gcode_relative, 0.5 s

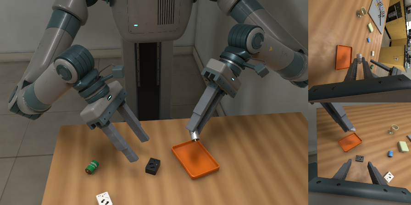R 617 -112 67, 27 51 -82, 88 -47 0, 64. L 617 32 114, 43 -57 -70, 38 -59 71, 19. Camera 1169 -151 615, -80 12 -59, 14 99 0

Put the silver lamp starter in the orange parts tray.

T1 G91 G1 X-12.9 Y-23.9 Z46.2
T2 G91 G1 X0.6 Y1.6 Z-20.8 A15.0 B-7.3 C-12.4 S0.0
